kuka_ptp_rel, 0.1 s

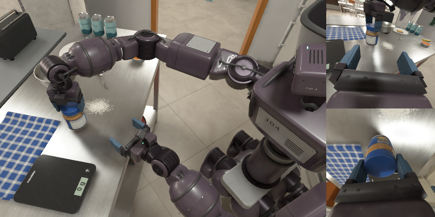R joints 81 80 -50 69 -90 96 132, 725 -532 119, 0 1 -100, -83 56 1, 72. L joints 77 7 -50 88 -143 21 12, 615 -311 129, 29 -96 -1, -96 -29 0, 94. Torso joints 155. Camera 772 89 741, -40 -52 -76, -82 57 5

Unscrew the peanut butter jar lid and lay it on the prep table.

R: PTP_REL {A1 -1.04, A2 1.45, A3 0.57, A4 5.21, A5 1.06, A6 -0.39, A7 3.85}
R: GRIP(62.6)
L: PTP_REL {A1 -0.04, A2 0.03, A3 0.03, A4 0.11, A5 -0.04, A6 0.05, A7 0.01}
